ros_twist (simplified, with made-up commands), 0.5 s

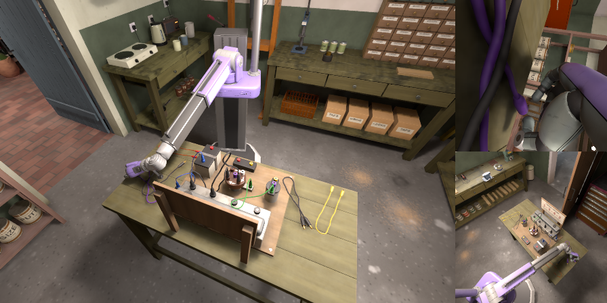R 713 -456 861, -59 -56 -58, 69 -73 0, 10, tips 17 27 104, 18 68 105, 6 36 87, -9 32 78, -19 32 71. Base. Camera 1377 167 1762, -69 -10 -72, -12 99 -2

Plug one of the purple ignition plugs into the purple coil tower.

twist: {linear: {x: 0.004, y: 0.002, z: 0.001}, angular: {x: 0.00, y: 0.00, z: 0.11}}
gripper: {position: 0.010}
thumb: {thumb_x: 0.000, thumb_y: 0.000, thumb_z: 0.000}
index: {index_x: 0.000, index_y: 0.000, index_z: 0.000}
middle: {middle_x: 0.000, middle_y: 0.000, middle_z: 0.000}
ring: {ring_x: 0.000, ring_y: 0.000, ring_z: 0.000}
little: {little_x: 0.000, little_y: 0.000, little_z: 0.000}
cmd_vel: {linear: {x: 0.000, y: 0.000}, angular: {z: 0.000}}
